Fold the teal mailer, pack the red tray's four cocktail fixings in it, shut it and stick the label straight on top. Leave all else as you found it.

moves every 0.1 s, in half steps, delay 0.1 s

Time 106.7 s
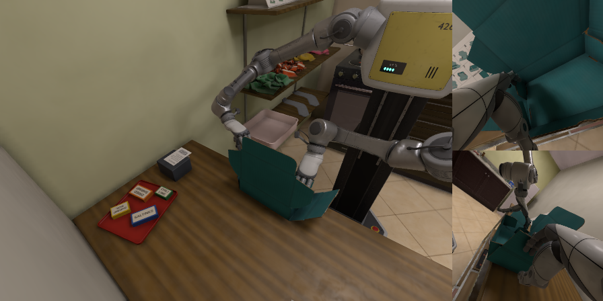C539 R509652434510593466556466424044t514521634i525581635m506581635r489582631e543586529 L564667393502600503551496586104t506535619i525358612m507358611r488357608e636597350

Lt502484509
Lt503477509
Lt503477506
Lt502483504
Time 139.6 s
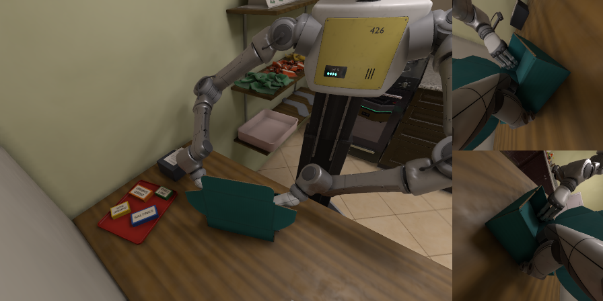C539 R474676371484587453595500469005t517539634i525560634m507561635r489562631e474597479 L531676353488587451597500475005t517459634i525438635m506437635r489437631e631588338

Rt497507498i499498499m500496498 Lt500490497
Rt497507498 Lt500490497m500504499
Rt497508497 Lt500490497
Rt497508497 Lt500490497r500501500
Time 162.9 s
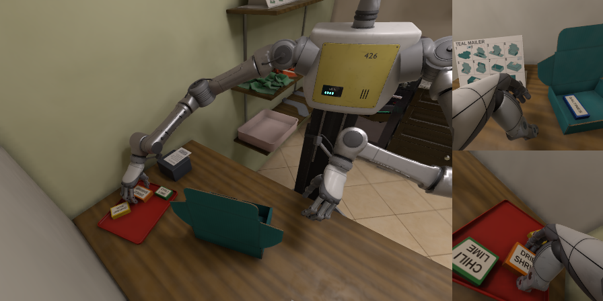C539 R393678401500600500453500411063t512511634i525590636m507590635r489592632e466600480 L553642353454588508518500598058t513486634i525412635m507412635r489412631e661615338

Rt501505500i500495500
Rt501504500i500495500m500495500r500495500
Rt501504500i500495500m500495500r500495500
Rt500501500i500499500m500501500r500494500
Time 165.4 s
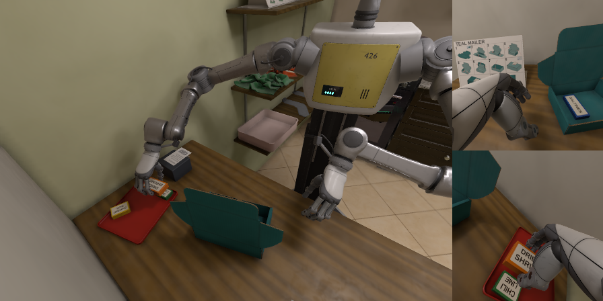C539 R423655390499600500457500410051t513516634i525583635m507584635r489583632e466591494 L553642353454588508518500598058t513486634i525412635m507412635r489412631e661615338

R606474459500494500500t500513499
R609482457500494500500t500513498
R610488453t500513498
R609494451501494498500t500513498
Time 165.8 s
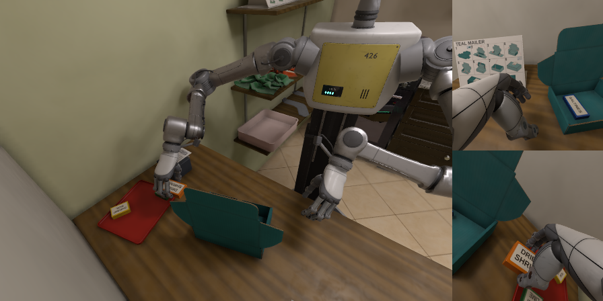C539 R444651381499600500461500408051t513516634i525583635m507584635r489583632e467597491 L553642353454588508518500598058t513486634i525412635m507412635r489412631e661615338

R607498448t500512498
R605502450501494498500t500512499
R604504452t500513499
R597506454498496499500t500513499
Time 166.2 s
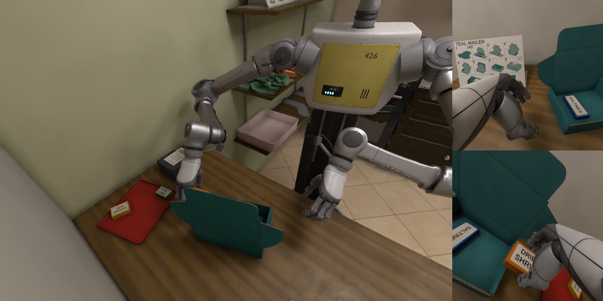C539 R466651370500600500464500407051t513516634i525583635m507584635r489583632e470607481 L553642353454588508518500598058t513486634i525412635m507412635r489412631e661615338

R587508459t500513498
R563506471t500513498e513528458
R533500487t500513498
Rt500512499
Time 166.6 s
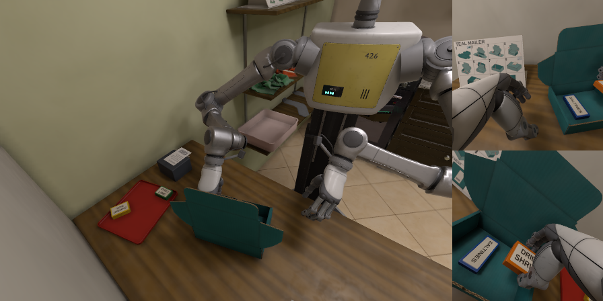C539 R481653363500600500465500406051t513516634i525583635m507584635r489583632e472613473 L553643353454588508518500598058t513486634i525412635m507412635r489412631e660615338

Rt500512499
Rt500512499
Rt500513498
R502502501t500513498
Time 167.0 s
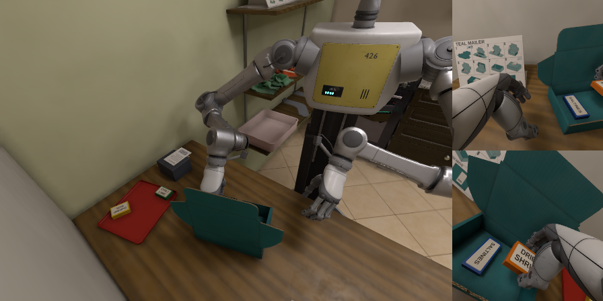C539 R481653363500600500465500406051t513516634i525583635m507584635r489583632e472613474 L553642353454588508518500598058t513486634i525412635m507412635r489412631e660615338

R506516500t500513498
R511534499t500512499
R509554498t500512499
R504564499t500513499
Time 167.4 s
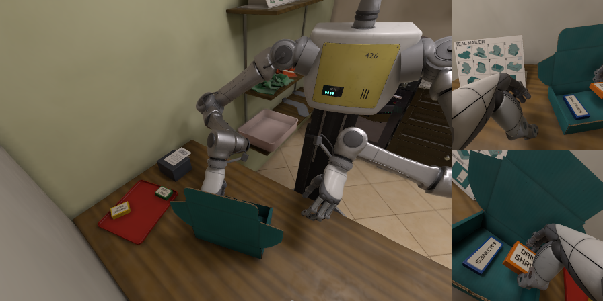C539 R482658363500600500465500406051t513516634i525583635m507584635r489583632e475617474 L553642353454588508518500598058t513486634i525412635m507412635r489412631e661615338

R504566501t500513498
R503560503t500513498
R504550501t500513498
R504540501t500512499i499494500
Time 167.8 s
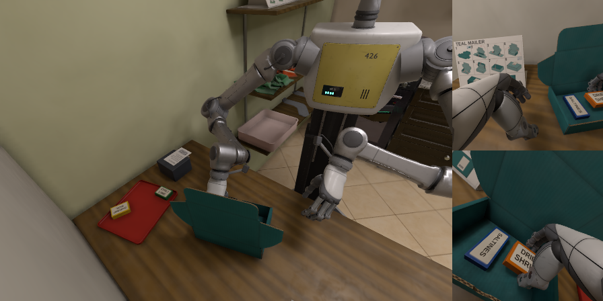C539 R482671363500600500465500406051t513516634i525583635m507584635r489583632e480623475 L553642353454588508518500598058t513486634i525412635m507412635r489412631e660615338

R502530501t500512499
R502522501t500512498
R501510502t500513498i499493499
Rt500512499
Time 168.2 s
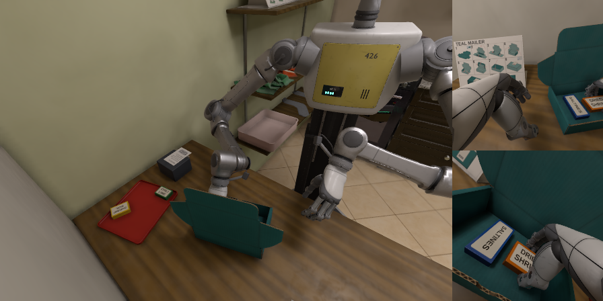C539 R482678362500600500465500406051t513516634i525584636m507584635r489583632e482625475 L553642353454588508518500598058t513486634i525412635m507412635r489412631e660615338

Rt500512499m500496499
Rt500512499
Rt500510499i500495499m500497499
Rt500503500i500498500m500499500r500499500
Rt500499500i500501500m500501500r500501500
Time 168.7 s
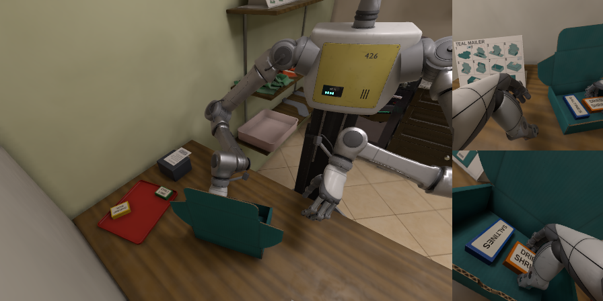C539 R482678363500600500465500406052t513515634i525584635m507584635r489583632e482625475 L553642353454588508518500598058t513486634i525412635m507412635r489412631e660615338

hold
Ri500501500m500501500r500502500
Rt500499500i500501500m500502500
Rt500497500i500503500m500503500r500503500
Rt499494500i500507500m500507500r500508500
Rt499496500
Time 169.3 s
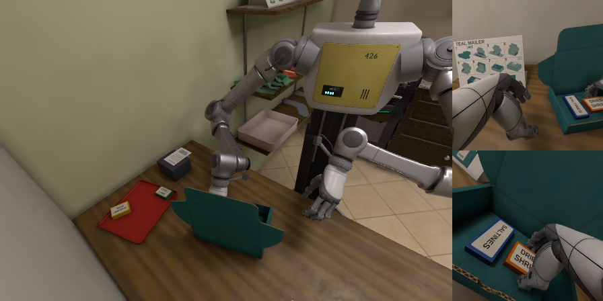C539 R482678363500600500465500406059t512512634i525587636m507587635r488587632e482625475 L553642353454588508518500598058t513486634i525412635m507412635r489412631e660615338

hold
hold
R502494501
R502488501
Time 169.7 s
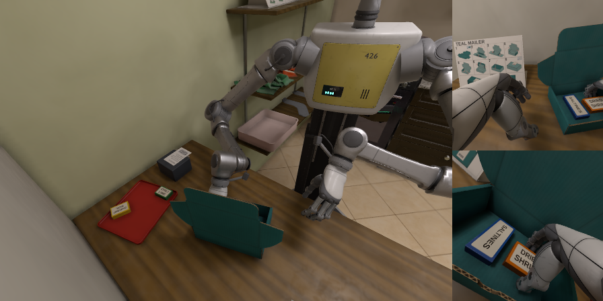C539 R482678363500600500465500406067t512509634i525592636m507592635r488593632e482625475 L553642353454588508518500598058t513486634i525412635m507412635r489412631e660615338

R504474501
R504458501
R502434501
R499416502
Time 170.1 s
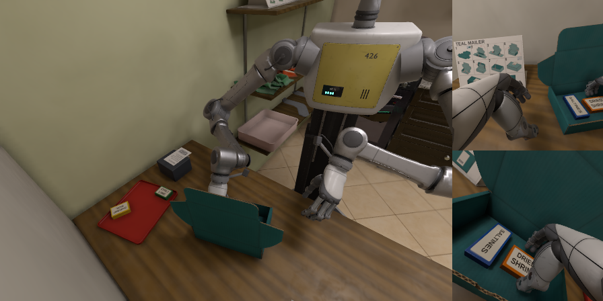C539 R482670362500600499465499406067t512509634i525592636m507592635r488593632e479622475 L553642353454588508518500598058t513486634i525412635m507412635r489412631e660615338

R491410508502498501500
R477416514502494501500e457438506
R452436527500486500500
R430460540500480500500
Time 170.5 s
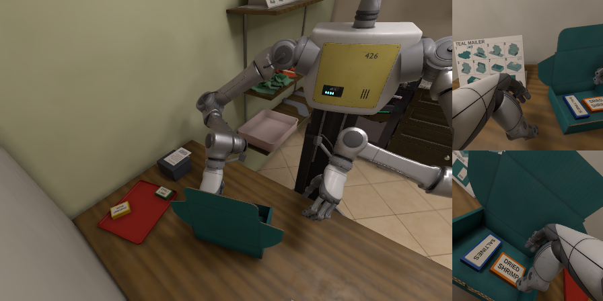C539 R477654365500600500469500405067t512509634i525592636m507592635r488593632e471610477 L553642353454588508518500598058t513486634i525412635m507412635r489412631e661615338

R418480553500474500500
R415488562500468500500
R418494572500462500500
R421496577500458500500
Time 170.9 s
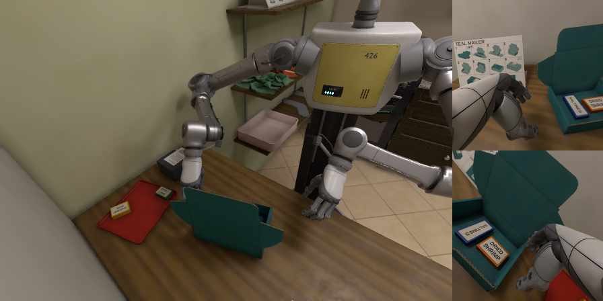C539 R460651377500600500491500400067t512509634i525592636m507592635r488593632e464590490 L553642353454588508518500598058t513486634i525412635m507412635r489412631e661615338

R423498575500454500500
R423500571500452500500e488422513
R426504559502448501500e493478489
R432510547502442499500e496524472
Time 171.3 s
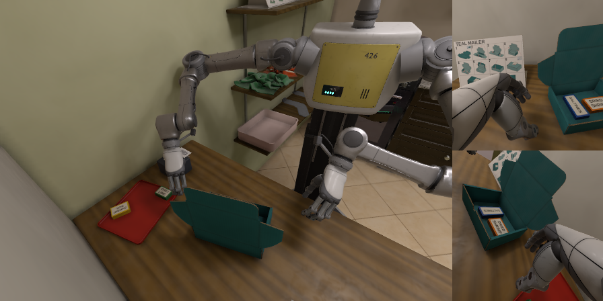C539 R443652391499600500525500403067t512509634i525592636m507592635r488593632e461574494 L553642353454588508518500598058t513486634i525412635m507412635r489412631e661615338

R438514534502436499500e495548448
R440520528501434498500
R441520524502432501500
R443520525502434501500
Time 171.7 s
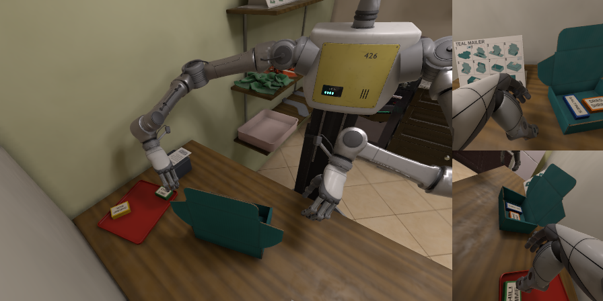C539 R429655398499600499565499424067t512509634i525592636m507592635r488593632e461583483 L553642353454588508518500598058t513486634i525412635m507412635r489412631e661615338

R449518523504440501500
R461516520504448499500
R480510513504466499500
hold
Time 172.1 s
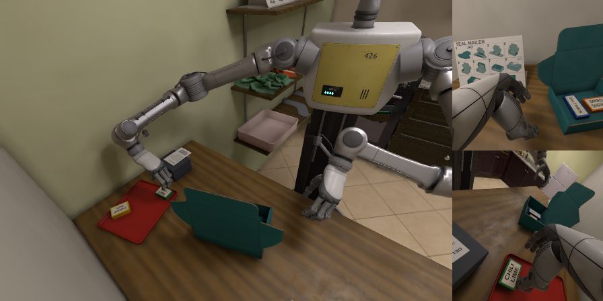C539 R419658401500600498587499451067t512509634i525592636m507592635r488593632e460588465 L553643353454588508518500598058t513486634i525412635m507412635r489412631e661615338

hold
hold
hold
hold
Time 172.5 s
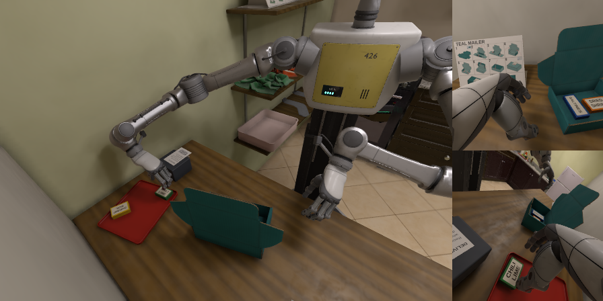C539 R420658401500600500588500452067t512509634i525592636m507592635r488593632e460588464 L553642353454588508518500598058t513486634i525412635m507412635r489412631e661615338

R504498499
hold
R506498502
hold
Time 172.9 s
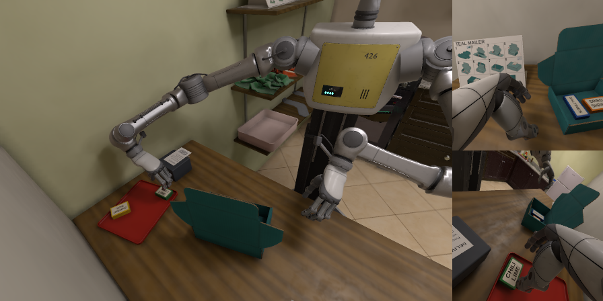C539 R420659401500600500588500452067t512509634i525592636m507592635r488593632e460588464 L553642353454588508518500598058t513486634i525412635m507412635r489412631e661615338

hold
hold
R503530503t499497500i500504500m500504500r500504500
R503562505t499495500i500505500m500506500r500505500
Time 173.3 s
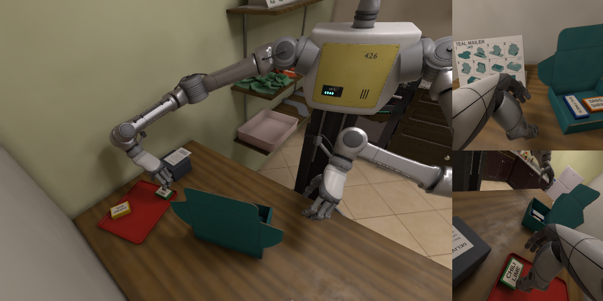C539 R420661401500600500588500452069t512508634i525593636m507593635r488594632e461589464 L553642353454588508518500598058t513486634i525412635m507412635r489412631e661615338

R503576503
R502564501i500502500m500502500
R503550503
R503536503
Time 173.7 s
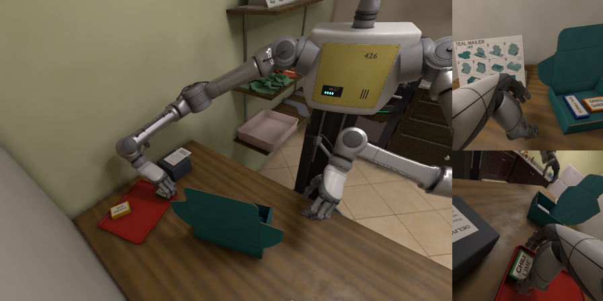C539 R420675402501600500588499452077t511504634i525597636m507598635r488598632e463596456 L553643353454588508518500598058t513486634i525412635m507412635r489412631e661615338

R506518502
R506514502
hold
hold
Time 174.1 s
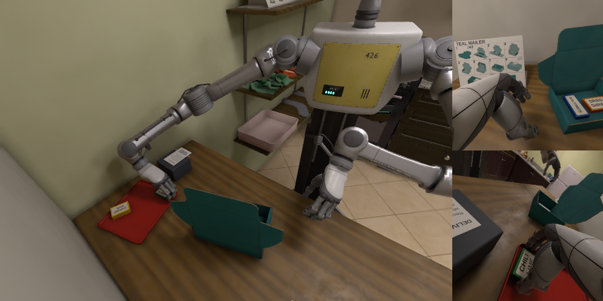C539 R420676402502600499588498452077t511504634i524596635m507598635r488598632e464596452 L553642353454588508518500598058t513486634i525412635m507412635r489412631e661615338

Ri501498500m500498500r500499500
Rt501503500i500495500m500495500r500496500
R503512503i500494500
Ri500493501m500495500r500495500
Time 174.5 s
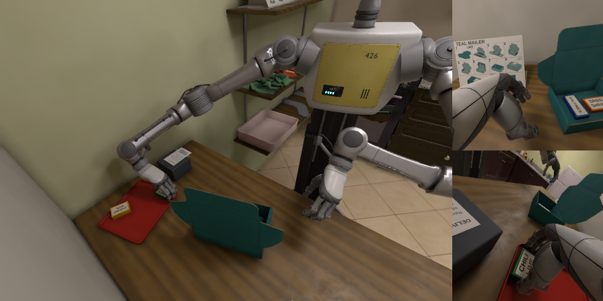C539 R420676401502600499588497452072t511506634i525595635m507594635r488594632e464596452 L553642353454588508518500598058t513486634i525412635m507412635r489412631e661615338

Rt501503500i500493501m500495500r500495500
Rm500495500r500495500
Rt501503500i500494500m500495500r500495500
Rt501504500m500495500r500495500
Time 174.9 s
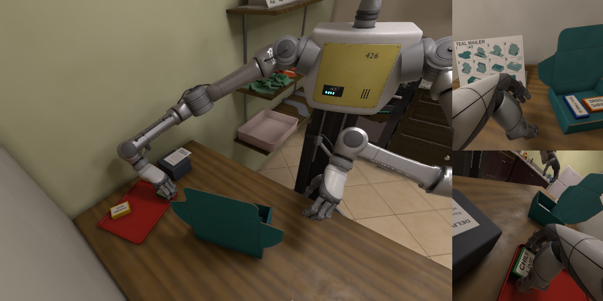C539 R420676401503600499588497452067t512508634i525595635m507588635r489588632e464596452 L553642353454588508518500598058t513486634i525412635m507412635r489412631e661615338

Rt500499500m500501500r500495500
Ri500493501m500501500r500500499
Rr500501500
Rr500501500
hold
Ri500494500
hold
Rt500502500i500498501m500499500
Rt500507500i500495501m500497500r500499500
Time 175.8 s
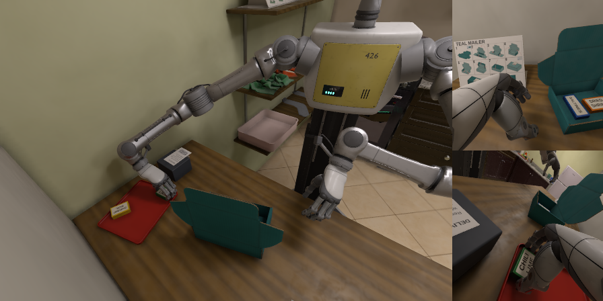C539 R420676401502600499587497452069t511507634i525595635m507589636r488588631e464596452 L553642353454588508518500598058t513486634i525412635m507412635r489412631e660615338

Rt500511499i499492500m500496499
Rt500511499r500498500
Rt500511499i500490500m500494499
Rt500510500i500489501m500492499
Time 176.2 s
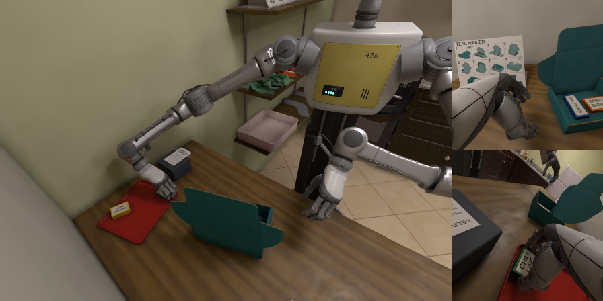C539 R420676401502600499588497452064t512511634i525595635m507589635r488588632e464596452 L553642353454588508518500598058t513486634i525412635m507412635r489412631e660615338

Rt500510500
R499510504t500510500r500497499
R498502506t500510499
R500490506t500510499
